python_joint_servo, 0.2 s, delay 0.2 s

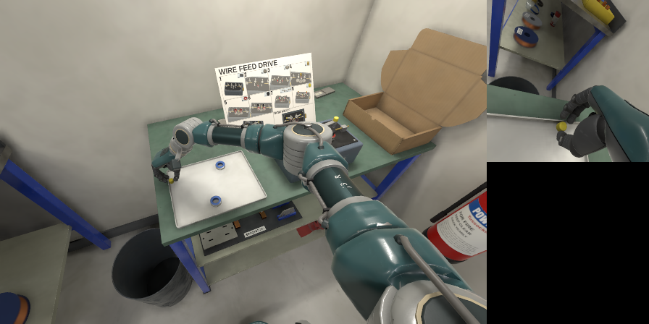R joints 75 21 -91 68 94 -45 -25, 629 50 877, -1 0 -100, 41 91 -1, 19, tips 15 31 124, 24 65 125, 7 65 126, -10 41 63, -21 39 57. Torso joints 722. Camera 129 -31 1443, 63 -24 -74, -36 -93 0
arm.servo_j([1.308, 0.366, -1.582, 1.182, 1.646, -0.786, -0.436])
arm.gripper.move(0.019)
arm.move_thumb(0.015, 0.031, 0.124)
arm.move_index(0.024, 0.065, 0.125)
arm.move_middle(0.007, 0.065, 0.126)
arm.move_ring(-0.010, 0.041, 0.063)
arm.move_little(-0.021, 0.039, 0.057)
torso.move(0.722)

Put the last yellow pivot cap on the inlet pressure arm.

arm.servo_j([1.308, 0.387, -1.581, 1.206, 1.642, -0.787, -0.431])
arm.gripper.move(0.020)
arm.move_index(0.024, 0.064, 0.125)
arm.move_middle(0.006, 0.065, 0.125)
arm.move_ring(-0.010, 0.041, 0.064)
arm.move_little(-0.021, 0.039, 0.058)
